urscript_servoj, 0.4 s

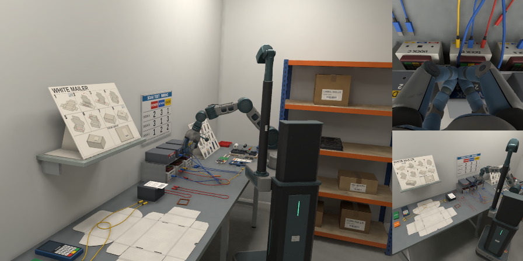R joints -3 -77 35 79 9 45 -34, 361 538 160, 17 32 -93, -31 92 26, 5, tips 0 -9 155, 9 0 155, 0 15 158, -14 0 159. Torso joints 582. Base. Camera -1760 816 731, 97 -15 -20, -15 -99 3
servoj([-0.0590, -1.3356, 0.6121, 1.3818, 0.1587, 0.7908, -0.5996])
rq_move(248)
set_thumb([0.000, -0.009, 0.155])
set_index([0.009, 0.000, 0.155])
set_middle([0.000, 0.015, 0.158])
set_ring([-0.014, 0.000, 0.159])
set_torso([0.582])
set_base([0.000, 0.000, 0.0000])

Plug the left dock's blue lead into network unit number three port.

servoj([-0.0458, -1.3547, 0.5998, 1.4028, 0.1591, 0.7733, -0.5952])
rq_move(255)
set_thumb([0.000, 0.004, 0.144])
set_index([-0.013, 0.000, 0.136])
set_middle([0.000, -0.014, 0.135])
set_ring([0.015, 0.000, 0.134])
set_base([0.000, 0.000, 0.0001])
